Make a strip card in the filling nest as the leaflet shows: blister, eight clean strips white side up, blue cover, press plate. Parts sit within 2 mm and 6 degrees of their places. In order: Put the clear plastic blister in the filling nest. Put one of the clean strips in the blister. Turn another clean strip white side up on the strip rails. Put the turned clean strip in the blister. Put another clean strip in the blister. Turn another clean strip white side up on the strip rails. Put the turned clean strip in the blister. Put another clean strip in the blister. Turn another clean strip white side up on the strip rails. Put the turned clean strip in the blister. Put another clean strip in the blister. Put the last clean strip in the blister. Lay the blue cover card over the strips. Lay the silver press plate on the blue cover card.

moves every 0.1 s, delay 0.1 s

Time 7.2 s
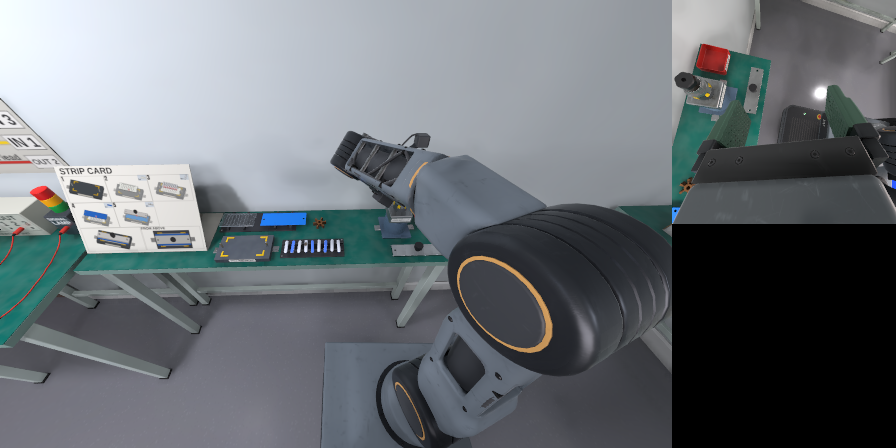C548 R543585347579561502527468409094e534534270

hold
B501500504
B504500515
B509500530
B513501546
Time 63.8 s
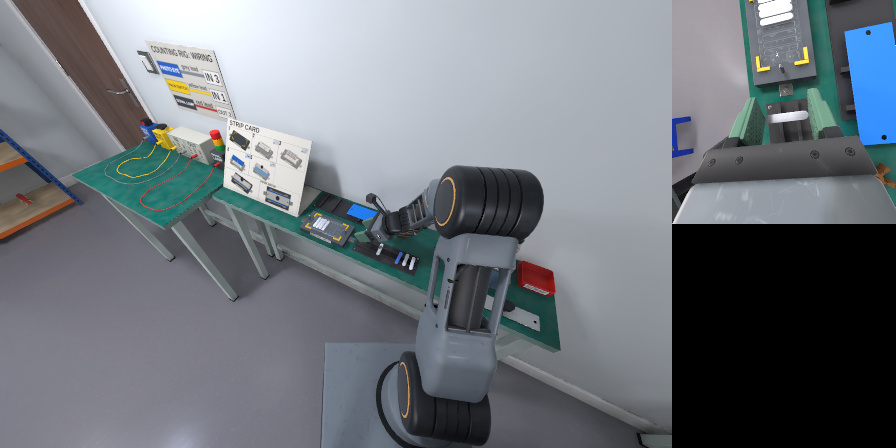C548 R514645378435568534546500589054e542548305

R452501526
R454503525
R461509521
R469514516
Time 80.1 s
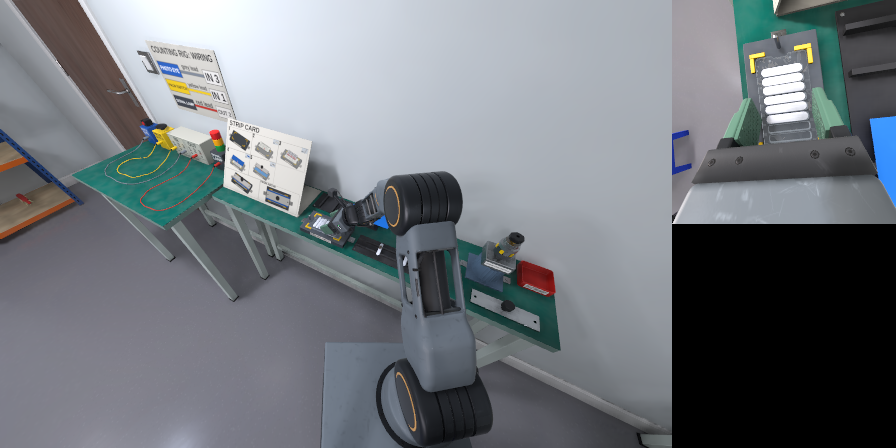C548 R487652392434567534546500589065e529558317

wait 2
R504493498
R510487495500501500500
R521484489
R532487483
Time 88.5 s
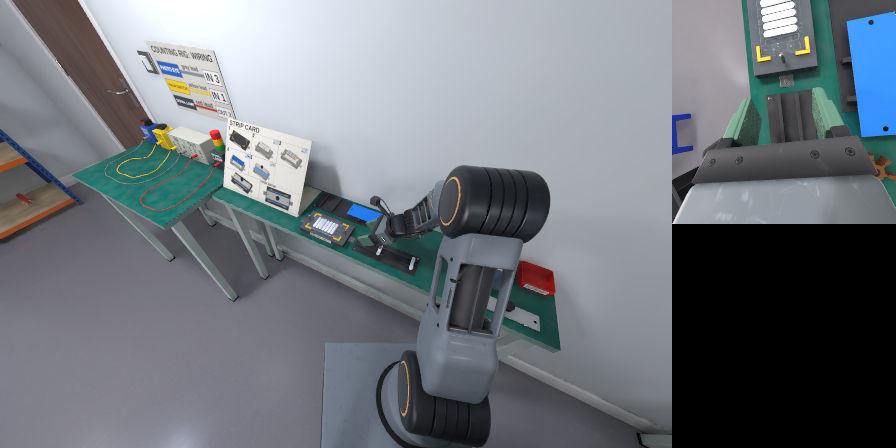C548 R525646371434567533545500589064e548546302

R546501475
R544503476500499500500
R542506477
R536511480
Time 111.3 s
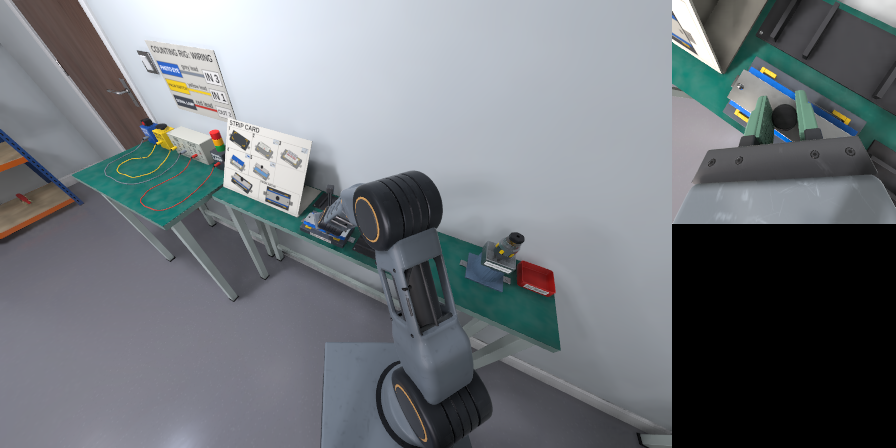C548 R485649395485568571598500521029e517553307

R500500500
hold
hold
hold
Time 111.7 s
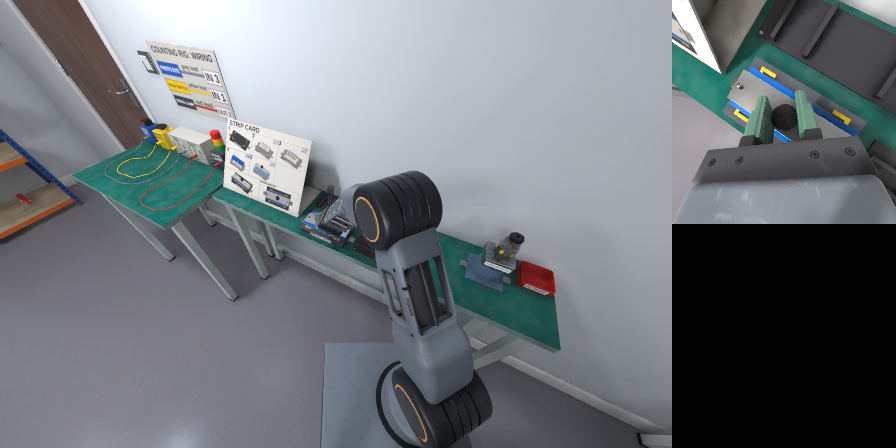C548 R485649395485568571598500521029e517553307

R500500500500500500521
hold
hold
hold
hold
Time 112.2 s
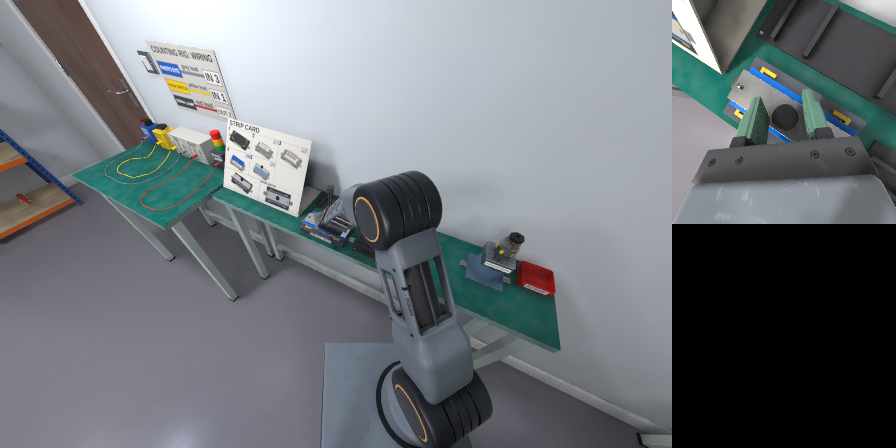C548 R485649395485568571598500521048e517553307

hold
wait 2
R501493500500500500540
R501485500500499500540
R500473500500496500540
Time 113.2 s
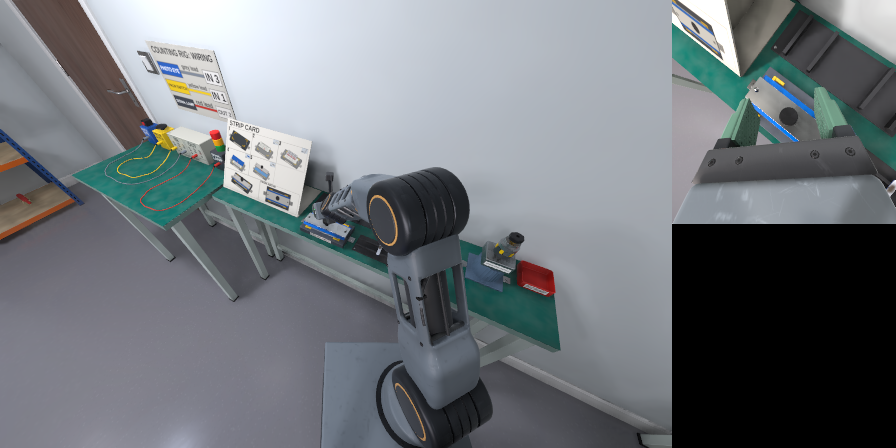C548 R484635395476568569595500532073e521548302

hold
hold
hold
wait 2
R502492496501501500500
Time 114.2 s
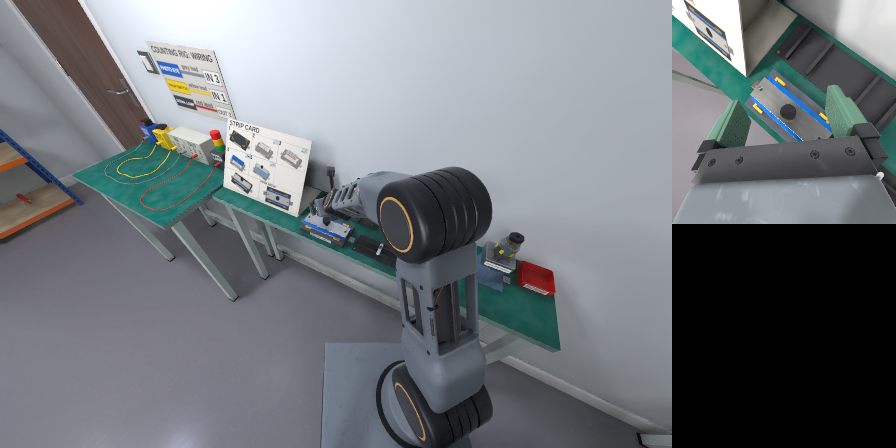C548 R486628392476566571594498533094e524543295

R506484489504501500500
R504492494
hold
hold
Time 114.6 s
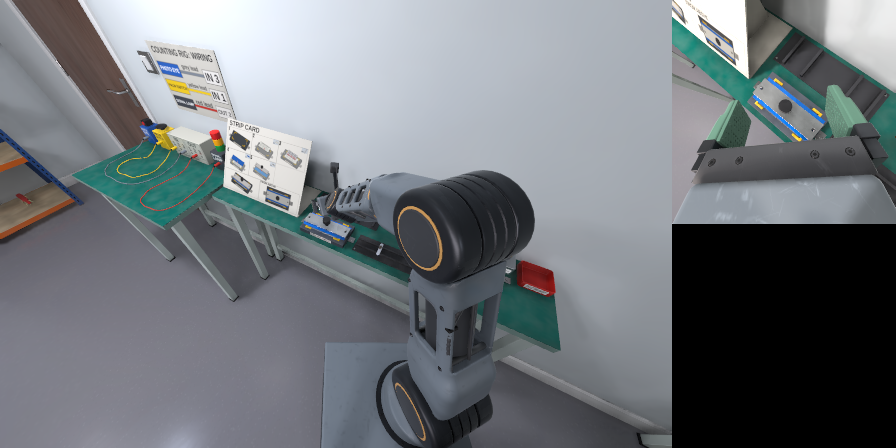C548 R489621388477561575595497532094e526539288

R500500501
hold
hold
hold
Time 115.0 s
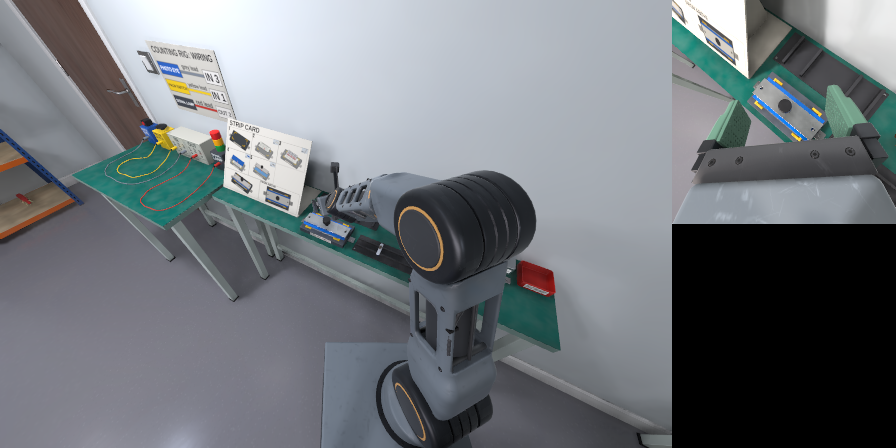C548 R489621388477562575595497532094e526539288

hold
hold
hold
hold
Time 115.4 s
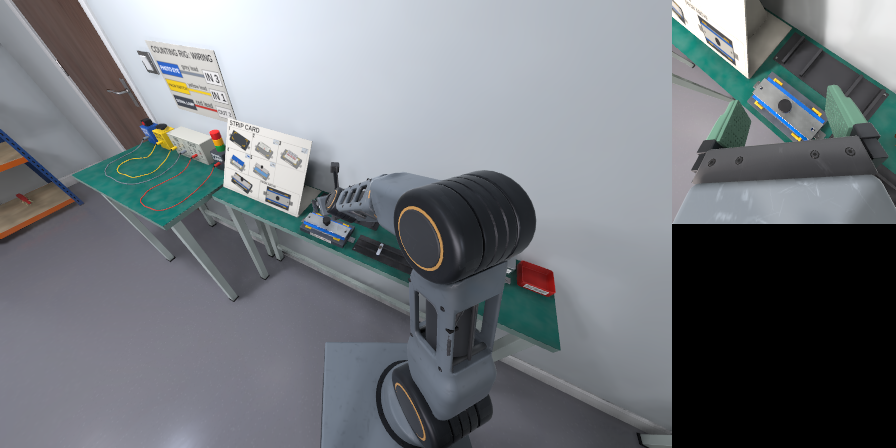C548 R489621388477562575595497532094e526540288

done
